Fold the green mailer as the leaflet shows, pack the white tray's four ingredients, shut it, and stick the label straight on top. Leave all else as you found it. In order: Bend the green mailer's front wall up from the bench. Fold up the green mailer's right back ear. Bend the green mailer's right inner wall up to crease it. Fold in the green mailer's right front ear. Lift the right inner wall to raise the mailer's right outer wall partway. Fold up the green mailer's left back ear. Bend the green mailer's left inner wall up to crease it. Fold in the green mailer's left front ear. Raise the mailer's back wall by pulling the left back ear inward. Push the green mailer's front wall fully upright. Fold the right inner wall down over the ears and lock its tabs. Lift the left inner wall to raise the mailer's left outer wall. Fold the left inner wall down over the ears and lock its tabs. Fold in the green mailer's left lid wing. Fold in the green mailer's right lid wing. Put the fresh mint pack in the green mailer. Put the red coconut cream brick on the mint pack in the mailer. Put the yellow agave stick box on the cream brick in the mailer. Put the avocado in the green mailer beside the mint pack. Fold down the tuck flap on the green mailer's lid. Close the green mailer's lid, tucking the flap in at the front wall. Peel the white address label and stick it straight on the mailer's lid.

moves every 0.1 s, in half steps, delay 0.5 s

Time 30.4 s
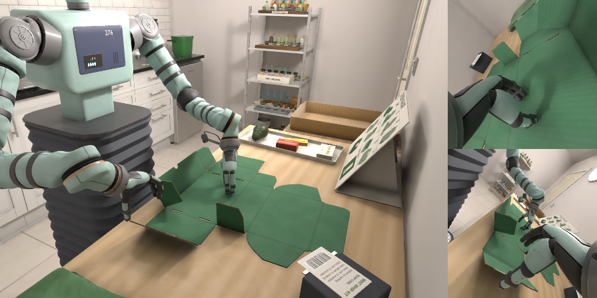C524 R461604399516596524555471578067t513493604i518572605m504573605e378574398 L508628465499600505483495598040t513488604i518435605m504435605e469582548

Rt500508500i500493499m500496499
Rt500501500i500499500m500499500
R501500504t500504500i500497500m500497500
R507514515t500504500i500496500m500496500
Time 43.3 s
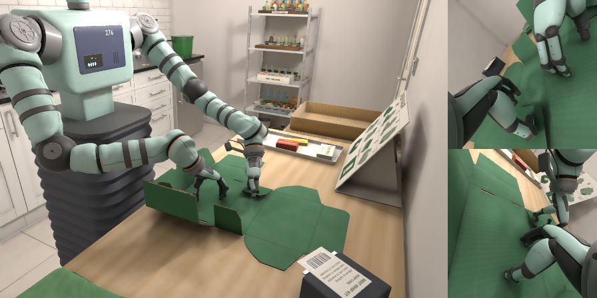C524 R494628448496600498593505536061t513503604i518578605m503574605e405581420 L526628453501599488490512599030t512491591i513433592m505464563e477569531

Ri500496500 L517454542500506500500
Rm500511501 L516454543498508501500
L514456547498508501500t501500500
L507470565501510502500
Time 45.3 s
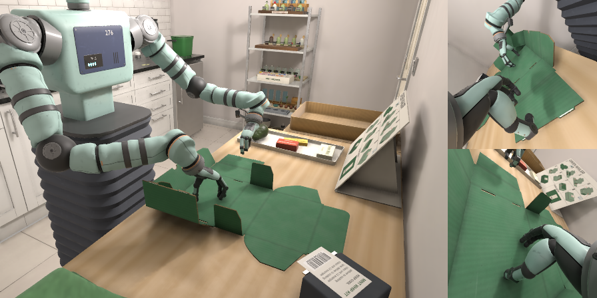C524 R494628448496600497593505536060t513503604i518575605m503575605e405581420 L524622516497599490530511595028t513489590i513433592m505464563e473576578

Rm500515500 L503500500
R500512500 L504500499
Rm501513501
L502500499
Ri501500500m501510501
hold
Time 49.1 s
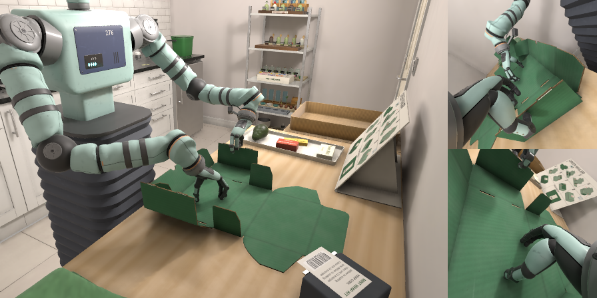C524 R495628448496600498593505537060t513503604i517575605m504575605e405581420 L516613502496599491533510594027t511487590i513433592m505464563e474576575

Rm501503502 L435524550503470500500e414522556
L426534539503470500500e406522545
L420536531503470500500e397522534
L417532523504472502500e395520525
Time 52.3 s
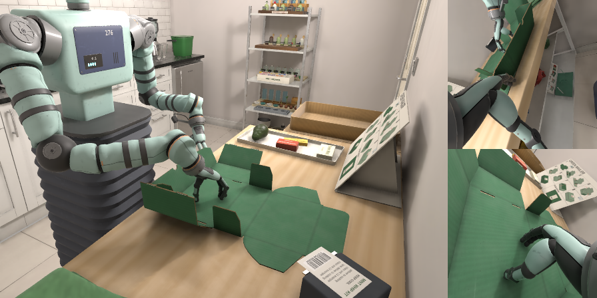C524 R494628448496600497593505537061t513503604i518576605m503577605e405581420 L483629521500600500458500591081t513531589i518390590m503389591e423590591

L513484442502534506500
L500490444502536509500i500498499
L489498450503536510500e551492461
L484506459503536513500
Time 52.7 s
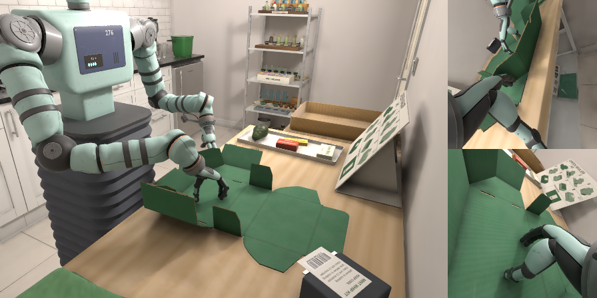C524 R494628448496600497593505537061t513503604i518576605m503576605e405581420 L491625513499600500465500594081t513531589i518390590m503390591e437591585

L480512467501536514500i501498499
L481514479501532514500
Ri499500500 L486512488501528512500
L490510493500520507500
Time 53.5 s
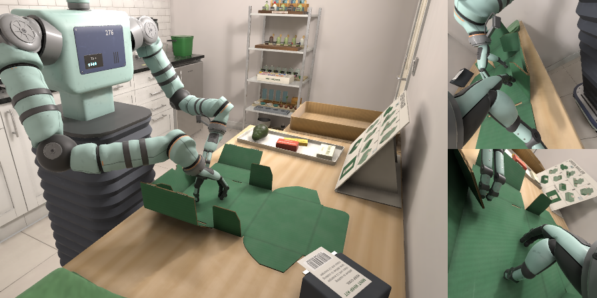C524 R494628448496600497593504537060t513503604i518575605m504576605e405581420 L489625495486599507517496599081t513531589i517389589m503389591e459587571

Li501501500
hold
hold
L498498501
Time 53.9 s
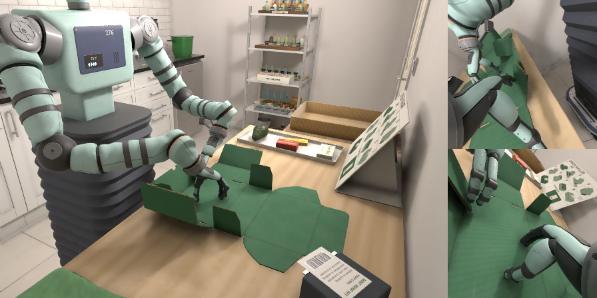C524 R494628448496600497593504537060t513503604i517575605m504576605e405581420 L488627494484598507524497597081t513531589i518389589m503389591e460587570

L497498502i501500501
hold
hold
Li500501501
hold
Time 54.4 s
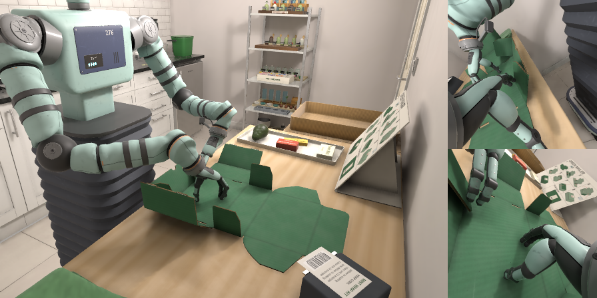C524 R494628448496600497593504537060t513503604i518575605m504576605e405581420 L488627494484598507524497597081t513531589i518390589m503389591e460587570

Rm501503502 L501494502t500498503i500505504m500503503
L511472511499494496500t500495504i500507505m500505504
L521448524497490490500m500505504e501494527
L519436541495488484500t500497503i500506504m500505504
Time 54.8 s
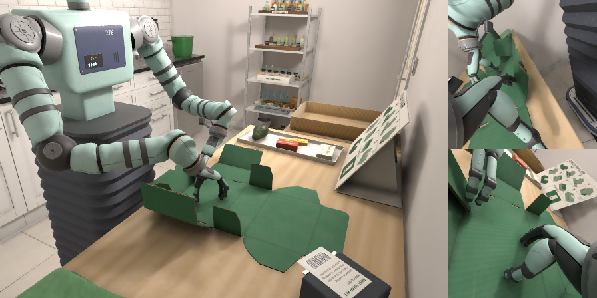C524 R494628448496600497593504537060t513503604i518575605m504576605e405581420 L488627494484598507524497597081t513531589i518389590m503389591e459587571

L509430554495486484500t500498502i500505504m500505504
L493428566495486486500i500504503m500505503
L489434561496488488500t500498501i500504503m500505503
L519452511497496492500t500497502i500505503m500505503e516486511
L556470455499504498500t500496502i500505503m500504503e558488450
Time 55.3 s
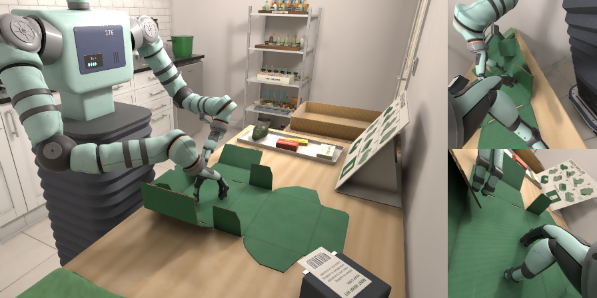C524 R494628448496600498593504537060t513503604i518575605m504576605e405581420 L491619498489599505519497598081t513527593i518396594m503394595e459586577

L574478425501508502500t500496503i500505503m500504503e576482421
L580480421500508500500t500496503i500504503m500504503e574476415
Rm502502502 L581484422498506494500t500496503i500504503m500505503e558476415
L581490425496506488500t500496502i500506503m500505503e545478415
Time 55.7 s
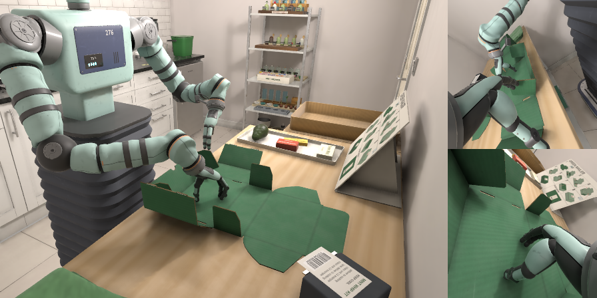C524 R494628448496600497593505537061t513503604i518575605m503576605e405581420 L491605510500600500509500600081t513525595i517401598m503400599e458582588

L582496429493506485500t500496502i500508503m500505503e535478418
L583502431492506483500t500495502m500505501
L582506432493506480500t500496502i500504501m500506500
L575510437493506480500t500495503i500504500m500505500
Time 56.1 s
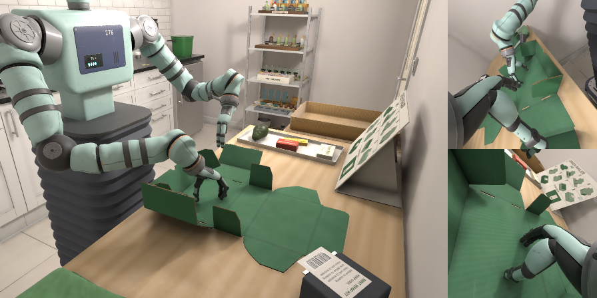C524 R494628448496600498593504537060t513503604i518575605m504575605e405581420 L508601494500600500515500599081t513520599i517406602m503405602e474578570

L551516455493504485500t500496502i500504500m500506500
L529522475497502490500t500495502i500504500m500506500
Rm501503501 L515524486t500495502i500504500m500505500
L507524492t500494501i500504500m500505500
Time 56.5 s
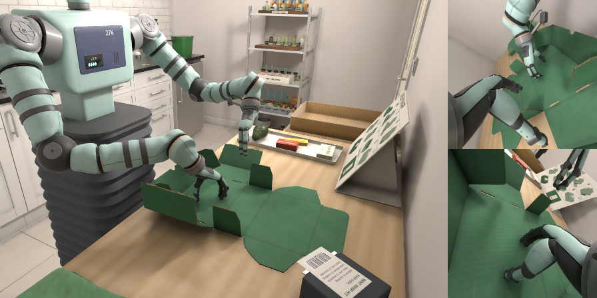C524 R494628448496600497593504537060t513503604i518575605m504576605e405581420 L526601478509599495519503598081t513514601i517414605m503411605e481571552

L502526496499500498500i501504500m500505500
L500526497t500494500i501504500m500505500
Rm501503502 L500526500t500495500i500504500m500505500
L498524501t500495500i500504500m500505500
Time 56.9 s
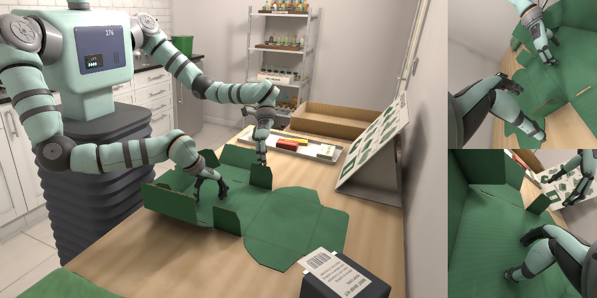C524 R494628448496600497593504537060t513503604i518575605m504576605e405581420 L536605470518598492523504597078t513510604i517419606m503419605e483567543

L499524498t500495500i500504500m500505500
Rm500502502 L499524498t500495500i500504500m500505500
L499514498t500495500i500505500m500505500
Lt500495500i500505500m500505500
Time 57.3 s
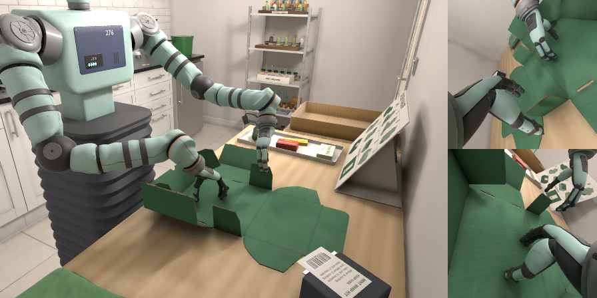C524 R494628448496600498593505537061t513503604i518576605m504576605e405581420 L537611468518598491523504597065t513503604i518425605m504424605e482568541

Lt500495500i500505500m500505500
Ri499500500 Lt500495500i500505500m500505500
Lt500495500i500505500m500505500
Lt500495500i500505500m500505500
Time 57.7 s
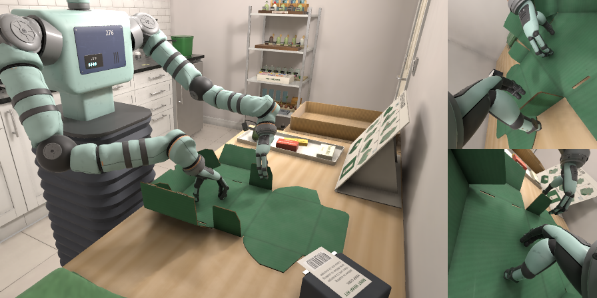C524 R494628448496600498593505537061t513503604i518576605m503576605e405581420 L537617468518598491523504597054t513497605i518429605m504430605e481568540

Lt500495500i500506500m500505500
Rm501502502 Lt500495500i500506500m500505500
Ri501500500 Lt500495500i500506500m500505500
Lt500495500i500506500m500505500
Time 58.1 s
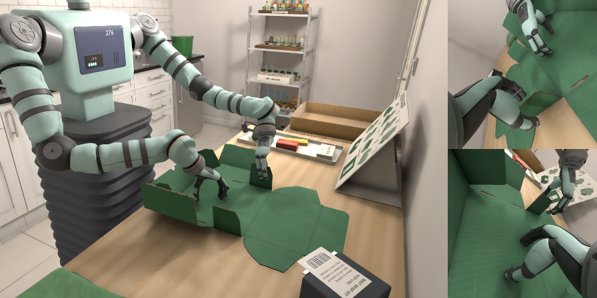C524 R494628448496600498593505537061t513503604i518576605m503576605e405581420 L537617468518598491523504597042t513491605i518436606m504437605e481568540

Lt500495500i500506500m500505500
Lt500495500i500506500m500505500
L498498501t500495500i500506500m500505500
Rm502503502 Lt500495500i500506500m500505500
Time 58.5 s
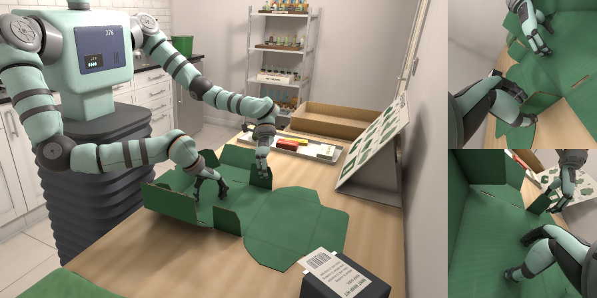C524 R494628448496600498593505537061t513503604i517576605m503576605e405581420 L537617468518598491523504597030t513485605i518443606m504443605e481568540

Lt500495500i500506500m500505500
Lt500495500i500506500m500505500
Lt500494500m500505500
Lt499494500i500503499m500504500
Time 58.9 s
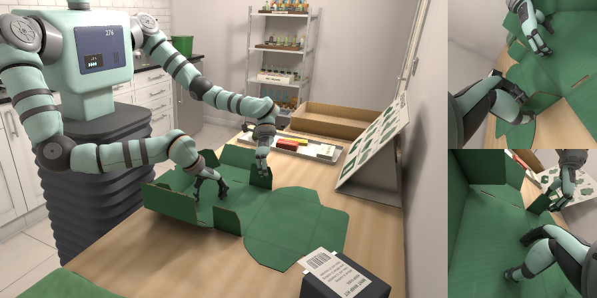C524 R494628448496600498593505537061t513503604i518576605m503576605e405581420 L537617468518598491523504597018t513480605i518450606m504449605e481568540

Lt499494500m500503500
Lt500495499i500504499m500502499
Rm501502502 Lt501488495i499508497m500504497
L498496501t502481492i498512495m500506496
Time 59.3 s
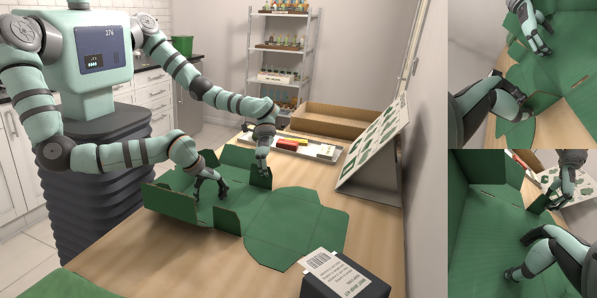C524 R494628448496600497593504537061t513503604i518576605m504576605e405581420 L537617468518598492523504597006t513474605i518456606m504455605e481568540

L491488505499502498500t503480491i498513494
L482480509500504497500t503479492i498513494m501507497
L473476514499504496500m501507497
L468478514499504496500
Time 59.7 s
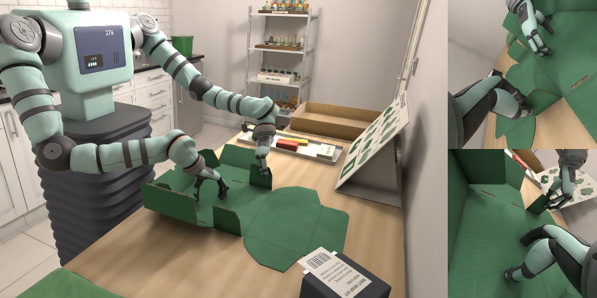C524 R494628448496600497593504537061t513503604i518576605m504576605e405581420 L537617468518598492523504597000t513471605i518460605m504457605e481568540

L465480517499506496500t503479491
Rm499504502 L462474516499506496500
Rm499506502 L459478516499508496500
L459490516501510494500
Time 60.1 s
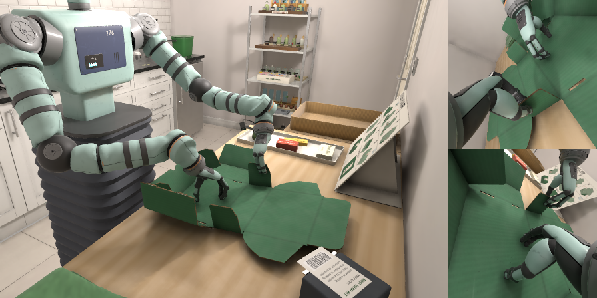C524 R494628448496600498593504537060t513503604i518576605m504575605e405581420 L533614470520597491525504597000t513471605i517461604m504458605e479572545

Rm498508502 L458498515501510492500
L461502515500512490500e471524522
Ri499501500m498510502 L464508515500512490500t503478491m500503498e470524520
Rm497511502 L465514514500512490500e471520522
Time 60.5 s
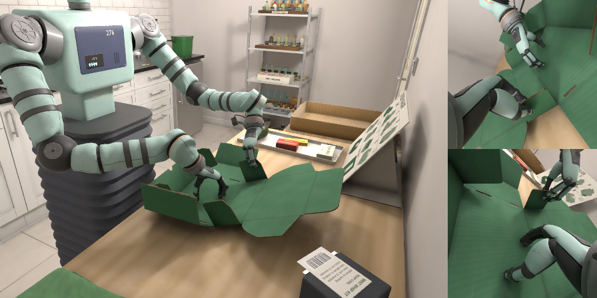C524 R494627449496600498593505537059t513503604i518575605m506573605e405581420 L526611474524596489530504595000t512471605i517461604m504459605e475577552

Rm497511502 L468524514500510490500e471520522
Rm496509501 L471532512500506493500e469520519
L477536510500502497500e471518515
Rm497506501 L486538508500500497500t504479492i499514493m500504499e476514511
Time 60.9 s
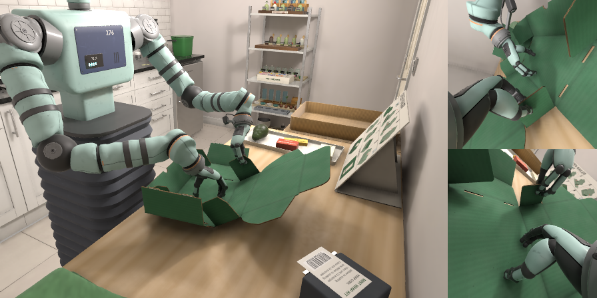C524 R494628449496600498593505538059t513503604i518575605m505573605e405581420 L518612477531594486538501593000t512471604i517461605m504460604e470582558

L496536505
Ri501500500m498504501 L504534502
hold
Rm498503502 L509522498
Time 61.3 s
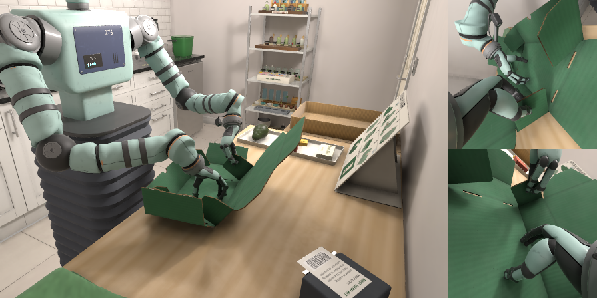C524 R493627449496600498593505537062t513503604i517576605m503578605e405581420 L511614480537592483542500591000t511470604i517460605m504460603e464585562

Rm499502502
hold
Rm499501501
L503512500507498502500
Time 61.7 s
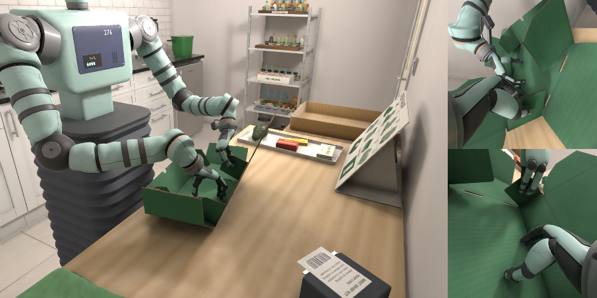C524 R493628449496600498593505537062t513503604i518576605m503579605e405581420 L510617480538591483542500591000t512471604i517461605m504461604e462587563

R502510493m499501501 L496506501512494499500
R495478491498494507500m499501501 L493506500507492500500
R483438488498486504500m499501502 L491508502501490502500
R472406496500484500500m500498500 L488510504498488501500
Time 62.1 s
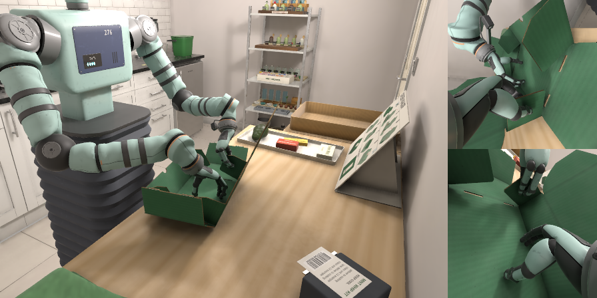C524 R493627449496600498593504537062t513503604i518576605m503578606e405581420 L510617480538591483542500591000t512471604i517461605m504461604e462587563

R461398502502488499500m501497499 L484512505496488501500
R451410515504500495500e476498478 L483514508496490501500
R446432529504512492500 L486514505497492502500
R463460521504512495500 L491512505
